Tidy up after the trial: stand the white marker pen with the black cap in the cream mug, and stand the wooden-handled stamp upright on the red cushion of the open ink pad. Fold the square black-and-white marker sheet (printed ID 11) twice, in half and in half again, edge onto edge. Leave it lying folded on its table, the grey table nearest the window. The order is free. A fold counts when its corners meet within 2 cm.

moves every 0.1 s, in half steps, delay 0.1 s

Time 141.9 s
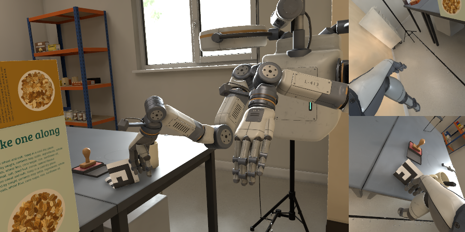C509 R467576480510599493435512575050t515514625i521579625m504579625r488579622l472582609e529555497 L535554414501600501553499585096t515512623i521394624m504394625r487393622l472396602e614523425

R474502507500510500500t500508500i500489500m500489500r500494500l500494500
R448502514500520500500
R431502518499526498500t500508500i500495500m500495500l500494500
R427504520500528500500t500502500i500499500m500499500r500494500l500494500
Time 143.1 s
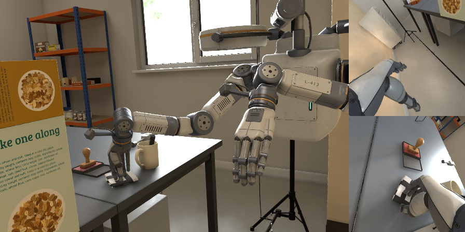C509 R445585492508599490454513588029t515524625i521568626m504569625r488569622l472572609e514545502 L535554414501600501553499585096t515512623i521394624m504394625r487393622l472396602e614523425

R497516504
Ri500501500
R506506495502494499500
R513506491501488497500i500503500
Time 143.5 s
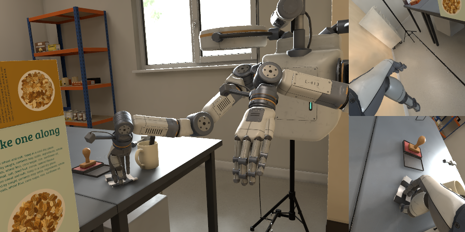C509 R444587493508599491452512587028t515524625i521567625m504568625r488569622l472572609e515546503 L535554414501600501553499585096t515512623i521394624m504394625r487393622l472396602e614523425

R521506484499482498500
R526506480499478498500
R529506478499474498500i500502501m499501500
R531504477499474498500
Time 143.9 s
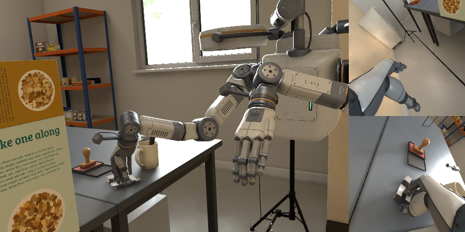C509 R449587489509599492440512579029t515524625i521569625m504569625r488569622l472572609e520551503 L535554414501600501553499585096t515512623i521394624m504394625r487393622l472396602e614523425

R531506477499474498500
R531506477501472497500
R531506477501472497500m501500500
R531506477499474498500
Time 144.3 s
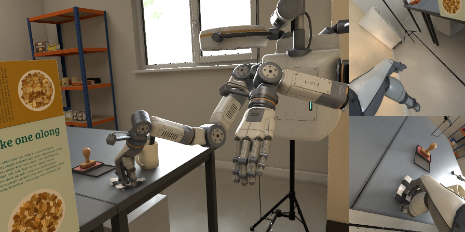C509 R455587485510599494425512566030t515524625i521570626m503569625r488569622l472572609e526557503 L535554414501600501553499585096t515512623i521394624m504394625r487393622l472396602e614523425

R531506477499474498500i501500500
R529506478499474498500m500499500
R525506483501478497500i500499500
R519506488501484497500
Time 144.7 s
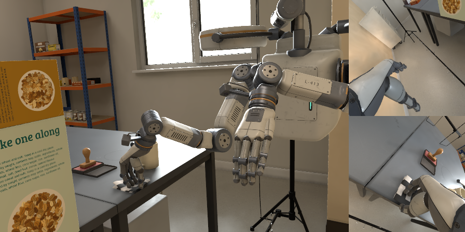C509 R461587481511599496415511551029t515524625i521569625m504569625r488569622l472572609e530561504 L535554414501600501553499585096t515512623i521394624m504394625r487393622l472396602e614523425

R511506492
hold
hold
hold
R504504498496500493500t500504499i500499500r500494500l500494500
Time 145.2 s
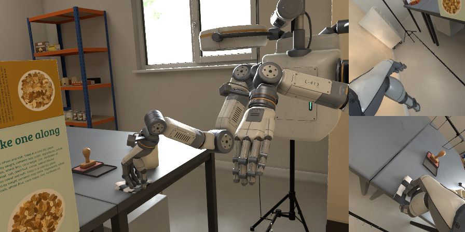C509 R462587480511599496413512549029t515524625i521568625m504568625r488569622l472572609e531561504 L535554414501600501553499585096t515512623i521394624m504394625r487393622l472396602e614523425

R502504499493500488500
R502504499494498489500
R505504497t500501500l500498500
R507506496503500501500
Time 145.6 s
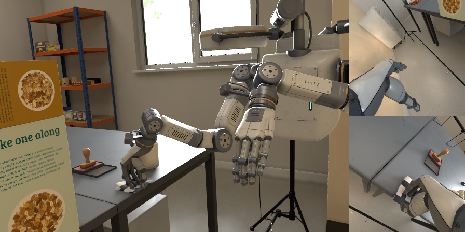C509 R462587480517598493414518548024t515528624i521567625m504568625r488563622l472566609e530560503 L535554414501600501553499585096t515512623i521394624m504394625r487393622l472396602e614523425

R507506496506500508500l500499500
R509508495511500517500m500499500r500499500
R509510495514500522500t500501500m500499500
R509510495516500526500
